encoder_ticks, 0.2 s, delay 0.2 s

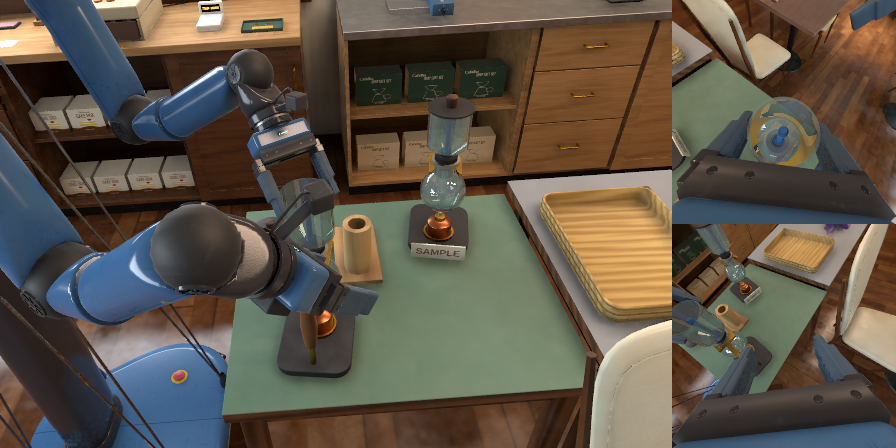R joints 34 21 108 45 -107 128, 562 -358 1135, 54 46 -71, 64 -77 0, 80. L joints -28 15 107 23 -82 152, 523 -120 1087, 34 -62 -70, -88 -48 0, 85. Torso joints 786. Base. Camera 552 -797 1583, 2 77 -63, 100 -6 -4
2436,2286,3272,2564,834,3507,80,1727,2213,3269,2310,1113,3779,85,786,0,0,2048

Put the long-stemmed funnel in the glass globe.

2436,2286,3272,2564,834,3507,80,1726,2217,3267,2306,1106,3780,94,786,0,0,2048
